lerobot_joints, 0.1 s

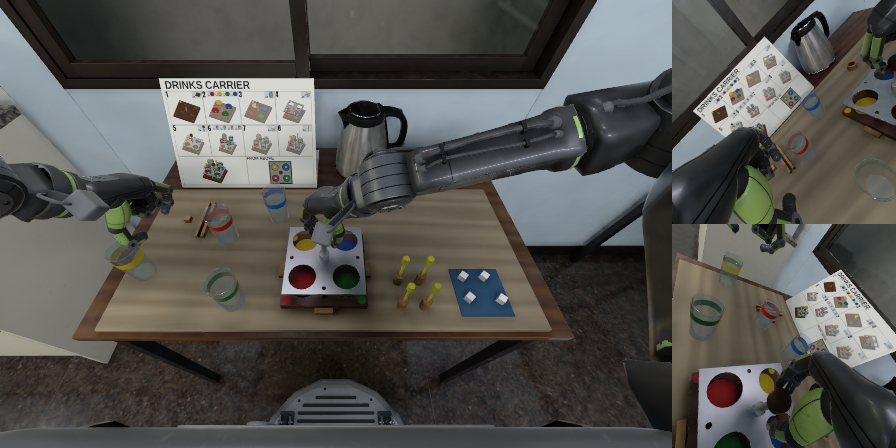R joints 105 26 -112 118 61 -46 59, 409 23 157, 0 -1 -100, 66 75 0, 36, tips 15 21 124, 24 72 126, 6 72 125, -10 40 66, -21 39 59. L joints 89 91 -82 132 77 -63 31, 385 316 216, 0 0 -100, -97 25 0, 27, tips 16 -18 107, 16 -76 108, 6 -43 74, -10 -40 66, -22 -39 59. Torso joints 384. Base. Head 0 52. Camera 97 1 586, 62 0 -78, 0 -100 0
{"right_j1.pos": 105.2, "right_j2.pos": 25.7, "right_j3.pos": -112.4, "right_j4.pos": 118.5, "right_j5.pos": 61.4, "right_j6.pos": -45.6, "right_j7.pos": 59.4, "right_grip.pos": 37, "right_thumb_x.pos": 15.2, "right_thumb_y.pos": 21.4, "right_thumb_z.pos": 124.4, "right_index_x.pos": 24.2, "right_index_y.pos": 72.4, "right_index_z.pos": 125.5, "right_middle_x.pos": 6.3, "right_middle_y.pos": 72.1, "right_middle_z.pos": 125.2, "right_ring_x.pos": -9.7, "right_ring_y.pos": 40.5, "right_ring_z.pos": 66.1, "right_little_x.pos": -21.4, "right_little_y.pos": 39.3, "right_little_z.pos": 59.5, "left_j1.pos": 88.9, "left_j2.pos": 90.5, "left_j3.pos": -82.1, "left_j4.pos": 132.4, "left_j5.pos": 76.6, "left_j6.pos": -62.5, "left_j7.pos": 31.0, "left_grip.pos": 28, "left_thumb_x.pos": 16.5, "left_thumb_y.pos": -17.5, "left_thumb_z.pos": 106.6, "left_index_x.pos": 16.1, "left_index_y.pos": -76.3, "left_index_z.pos": 107.8, "left_middle_x.pos": 6.2, "left_middle_y.pos": -43.2, "left_middle_z.pos": 74.2, "left_ring_x.pos": -10.1, "left_ring_y.pos": -40.3, "left_ring_z.pos": 66.0, "left_little_x.pos": -21.7, "left_little_y.pos": -38.8, "left_little_z.pos": 59.4, "t1.pos": 384.1, "forward.pos": 0.0, "left.pos": 0.0, "turn_left.pos": 0.0, "pan.pos": 0.0, "tilt.pos": 51.6}

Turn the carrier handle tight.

{"right_j1.pos": 107.5, "right_j2.pos": 26.7, "right_j3.pos": -115.7, "right_j4.pos": 114.4, "right_j5.pos": 77.0, "right_j6.pos": -34.0, "right_j7.pos": 32.7, "right_grip.pos": 38, "right_thumb_x.pos": 14.8, "right_thumb_y.pos": 20.7, "right_thumb_z.pos": 124.8, "right_index_x.pos": 24.2, "right_index_y.pos": 72.5, "right_index_z.pos": 125.5, "right_middle_x.pos": 6.3, "right_middle_y.pos": 72.1, "right_middle_z.pos": 125.1, "right_ring_x.pos": -9.8, "right_ring_y.pos": 40.5, "right_ring_z.pos": 66.3, "right_little_x.pos": -21.1, "right_little_y.pos": 39.4, "right_little_z.pos": 59.0, "left_j1.pos": 89.1, "left_j2.pos": 90.6, "left_j3.pos": -82.0, "left_j4.pos": 132.4, "left_j5.pos": 76.8, "left_j6.pos": -62.7, "left_j7.pos": 30.9, "left_grip.pos": 29, "left_thumb_x.pos": 16.4, "left_thumb_y.pos": -17.5, "left_thumb_z.pos": 106.5, "left_index_x.pos": 15.9, "left_index_y.pos": -76.9, "left_index_z.pos": 107.7, "left_middle_x.pos": 6.2, "left_middle_y.pos": -43.7, "left_middle_z.pos": 73.7, "left_ring_x.pos": -10.2, "left_ring_y.pos": -40.4, "left_ring_z.pos": 65.9, "left_little_x.pos": -20.7, "left_little_y.pos": -38.6, "left_little_z.pos": 58.8, "t1.pos": 383.0, "forward.pos": 0.0, "left.pos": 0.1, "turn_left.pos": 0.0, "pan.pos": -0.1, "tilt.pos": 51.5}
